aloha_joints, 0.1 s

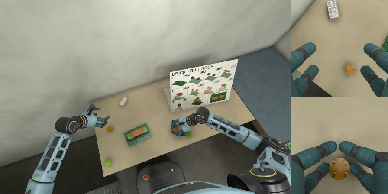R joints 17 52 -46 109 -106 62 -146, 373 -133 816, -1 53 -85, 100 2 0, 2, tips 19 -11 128, 19 7 127, -19 21 131, -19 -21 131. L joints 29 65 -35 103 -96 60 -118, 522 271 950, 37 -44 -82, -77 -64 0, 64, tips 19 40 131, 19 -40 131, -19 -40 131, -19 40 131. Torso joints 746. Base. Camera 205 72 1708, 44 -8 -89, -24 -97 -3
[0.505, 1.135, -0.604, 1.800, -1.684, 1.047, -2.059, 0.57, 0.019, 0.040, 0.131, 0.019, -0.040, 0.131, -0.019, -0.040, 0.131, -0.019, 0.040, 0.131, 0.290, 0.907, -0.803, 1.906, -1.852, 1.088, -2.554, 0.02, 0.019, -0.011, 0.128, 0.019, 0.007, 0.127, -0.019, 0.021, 0.131, -0.019, -0.021, 0.131, 0.746, 0.000, 0.000, 0.000]

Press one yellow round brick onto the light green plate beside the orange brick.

[0.505, 1.135, -0.604, 1.799, -1.683, 1.047, -2.060, 0.57, 0.019, 0.040, 0.131, 0.019, -0.040, 0.131, -0.019, -0.039, 0.131, -0.019, 0.040, 0.131, 0.369, 0.854, -0.816, 1.951, -1.872, 1.178, -2.469, 0.00, 0.019, -0.006, 0.127, 0.019, 0.000, 0.124, -0.019, -0.001, 0.123, -0.019, 0.001, 0.123, 0.746, 0.000, 0.000, 0.000]
